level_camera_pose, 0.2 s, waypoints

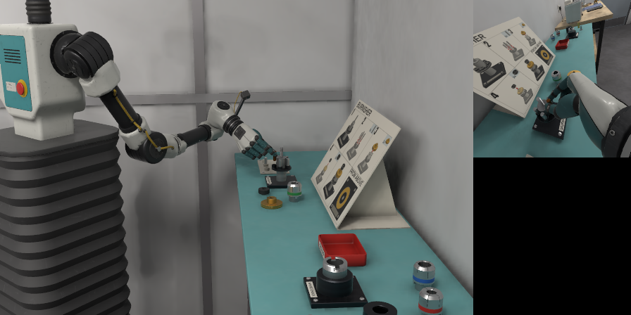R 107 472 1756, 79 61 3, 3 1 -100, 0, tips 15 37 125, 16 58 126, 6 44 68, -10 41 61, -21 40 55. Base. Camera 578, 0 27 96, 100 2 0
R527618689579561503503501400000t500500500i500500500m500500500r500500500l500500500 B500500500

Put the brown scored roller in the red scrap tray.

R529617680578562502502501400000t501505499i501495499r500499501
